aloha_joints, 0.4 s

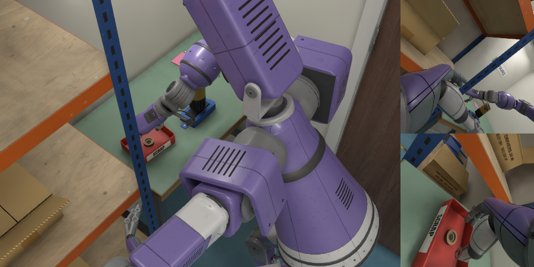R joints 111 39 -116 114 29 -45 37, 503 -67 64, 35 -23 -91, 49 87 -3, 61, tips 15 9 124, 23 85 126, 6 85 125, -10 40 66. L joints 8 113 -66 128 50 76 77, 230 243 230, 4 -100 -3, -100 -3 -8, 96, tips 15 12 123, 21 -106 124, 4 -106 125, -13 -107 122. Torso joints 443. Base. Camera -139 626 1170, 34 -54 -77, -86 -50 -3
[0.135, 1.973, -1.148, 2.240, 0.873, 1.335, 1.337, 1.00, 0.015, 0.012, 0.123, 0.021, -0.106, 0.124, 0.004, -0.106, 0.125, -0.013, -0.107, 0.122, 1.932, 0.681, -2.022, 1.992, 0.508, -0.788, 0.649, 0.63, 0.015, 0.009, 0.124, 0.023, 0.085, 0.126, 0.006, 0.085, 0.125, -0.010, 0.040, 0.066, 0.443, 0.000, 0.000, 0.000]

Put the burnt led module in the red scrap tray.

[0.134, 1.972, -1.148, 2.239, 0.873, 1.334, 1.337, 1.00, 0.015, 0.012, 0.123, 0.021, -0.106, 0.124, 0.004, -0.106, 0.125, -0.013, -0.107, 0.122, 2.139, 0.758, -2.017, 2.184, 0.701, -0.874, 0.611, 0.65, 0.015, 0.008, 0.124, 0.023, 0.085, 0.126, 0.006, 0.085, 0.125, -0.010, 0.041, 0.065, 0.443, 0.000, 0.000, 0.000]
